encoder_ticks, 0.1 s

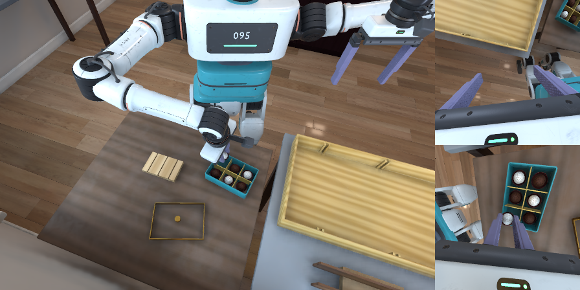R joints 94 28 -99 100 -72 79 11, 381 -53 75, -24 14 -96, 82 -50 -28, 26. L joints 148 74 -106 122 -54 115 -126, 280 329 309, 0 0 -100, 0 -100 0, 128. Torso joints 320. Base. Camera 774 -105 735, -55 4 -84, 4 100 2
3121,2363,921,3190,1234,2947,2175,26,3735,2893,844,3433,1437,3359,610,128,320,0,0,2048

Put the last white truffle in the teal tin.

3117,2364,919,3191,1231,2944,2174,24,3734,2893,844,3432,1437,3359,610,128,320,0,0,2048
